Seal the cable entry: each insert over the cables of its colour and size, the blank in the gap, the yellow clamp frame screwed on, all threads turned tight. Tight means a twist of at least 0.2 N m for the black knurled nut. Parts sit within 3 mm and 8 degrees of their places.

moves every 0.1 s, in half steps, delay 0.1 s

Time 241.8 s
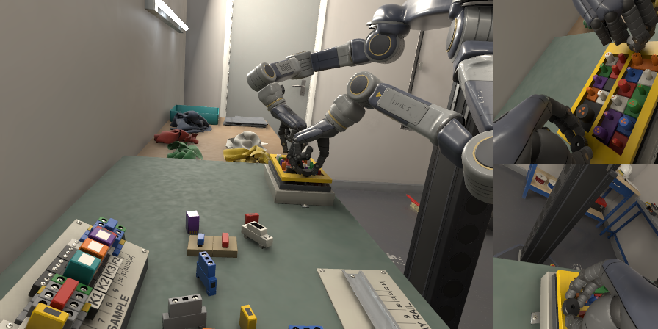C516 R539563508500600501579500439015t512532623i525562624m504561624r490540559l479541553e554501585 L543563458500600499578499437015t521468623i523439624m505439624r490460562l479461556e599527374

R507500500500604500500t507518495i497492498m501494498l500500498 L501500498501600498500t493477492i499508498m500509497r500500497l500500498e447400448
R507500500500600500500t506510498i498496499m501498500r500501497l500501498 L500500497502598501500t492483495i499505499m500507498l500500498
R507500500499598502500t504505499i498498499m501501500l500501498e576498552 L498500499502596501500t492490497i500501500m501504499r500499497l500499498
R507500500499596502500t504504499i498499499m501501500r499502499l500501499 L496500499502592501500t493493498i500500499m501503499l500499498
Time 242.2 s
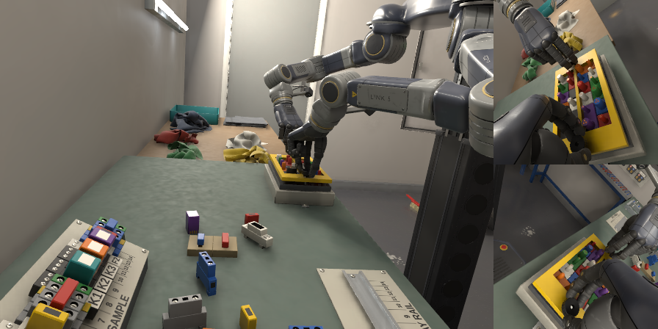C516 R539563508499600501517501401018t514530624i524564625m506561624r490542556l478541551e571501598 L544563458500600499516499401017t517470624i523439624m505437625r491460559l479460553e587510367

R510502500498592499500t503503500i499499500m501501501r499501501l500500501e570522527 L496500499503590500500t495495498i500499500m501502499
R508500499498590499500t504507498i499496499m500498500r500500503l500499502e581574508 L496500502503590500500t496496498i500499500r499499499l500499499
R507500498497590500500t504516495i499492498m500493498l501499502e580596490 L496500502500590500500t496493498i500501500m500505498r499498499
R504498498499590502500t504524491i499489497m499487495r500500501 L498500503500590500500t497486496i499505499m500508497
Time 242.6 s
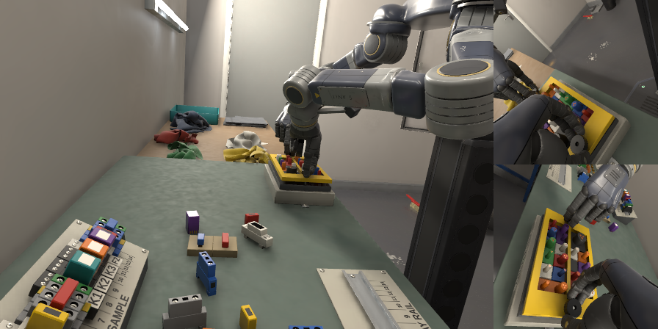C516 R540563508500600501452501412019t516530624i523564625m506564625r490542558l478541552e586513600 L543563457500600499452500412020t516471624i524437624m506436625r490459557l478459552e572507375

R501498498499596502500r500501499l500501499e553604450 L498498503500596500500t498476492i498510497m499512495r500499500
R501498498499604502500t503520493i499490497m500488495 L499498502502602501500t499474491i498511497m499512495
R501496498499608502500t500508498i499496499m500496499l500500499 L499498504503606500500t499490497i500504499m500505498e424472578
R501496498499608502500t499499500i500501500m501501500r500499501l500499501 L499498504501606498500t500502500i501499500m501499500
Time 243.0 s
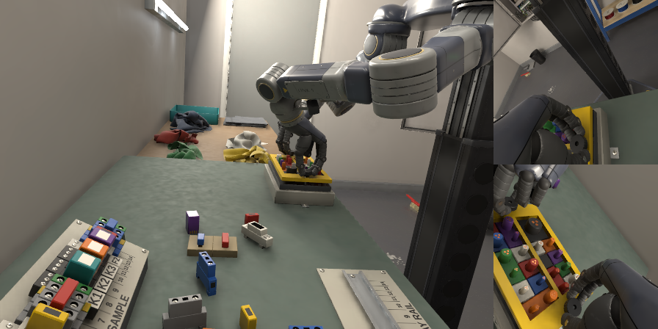C516 R540563508501600501409501458017t518531624i523563625m506563625r490543557l478542552e594530591 L543563457499600500409499458017t517469624i523438624m506437624r490458557l478459552e560505385

R501496498498576503500t499498500i500502500m500503500 L501498506500574500500t500503500i500497500m501498500
R503496500499534502500i500503500m500503500 L502498504500532500500t499503500m500498500
hold
L502498501
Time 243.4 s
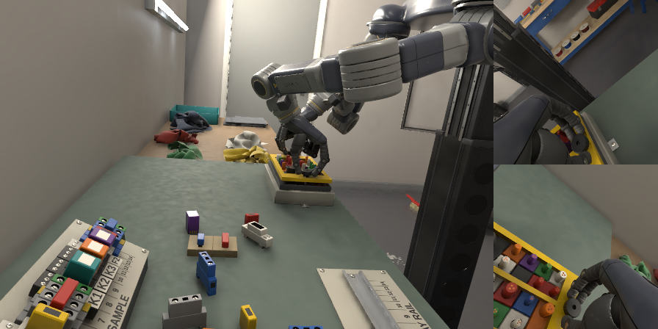C516 R540563508501600500400501500023t516528624i523566625m506567625r490542558l478541553e595544574 L543563458500600500400500500024t517473624i524435625m507434624r490458557l478459552e551501396

hold
Ri500499500
hold
L502500501
R502500501500496500500 L502502501500496500500
R500502500500462500500 L503502500500462500500e518506473
R500502500500420500500 L501500498500420500500
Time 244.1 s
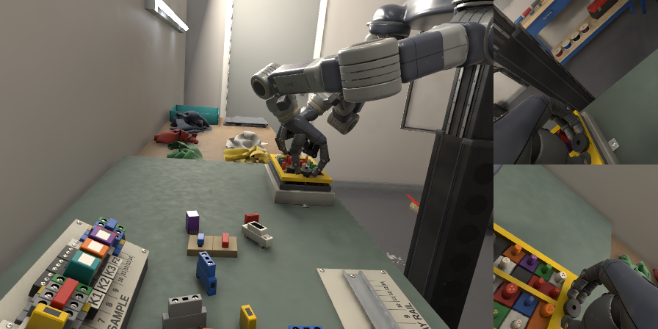C516 R540563507501600500400501496023t516528624i523566625m506567625r490542558l478541553e594542577 L543563458500600500400500496024t516473624i524434625m506434624r490458557l478459552e552502394

R504500501500398500500 L501500498500400500500e562524427
R504500501498394499500 L503498500500396500500
R503498502497400500500 L503498500500400500500
R502496501497408500500t500499500 L502500501502408501500e576522445
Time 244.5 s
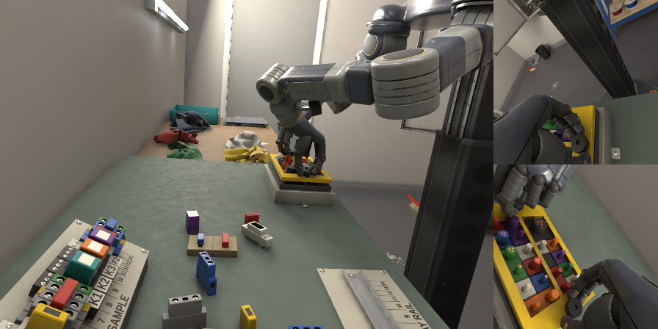C516 R540564508501600501429502430023t517528624i523566625m506567625r490542558l478541553e589518598 L543563458500600500429500430024t516473624i524435625m507435624r490458557l478459552e567508378

R500498500497412500500e439408524 L502500501500412500500
R497498500497414500500 L503500500500414500500
R500496500498414499500r500500501l501500501 L503500500500414500500e570508463
R504496498498410499500m501501500 L503500500500412500500e573528480
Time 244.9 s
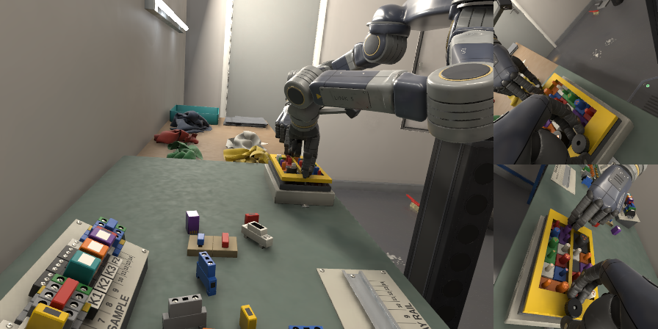C516 R539563508500600501487501401024t516527624i523566625m506566625r490542558l478541553e576503600 L543564458500600500488500401024t516474624i524435625m506434624r490458557l478459552e583510369

R504498498498406499500m501502501 L503500500500408500500e573546492
R501500498497404500500t499500500m500501500r500500502l500500501 L503498500500406500500
R501500498498404499500t499499500i500501500r500499503l500500502 L503498500500406500500r500501501l500500501e555566524
R501498498500404500500 L502500501499404502500i500498500m500499500r500501502
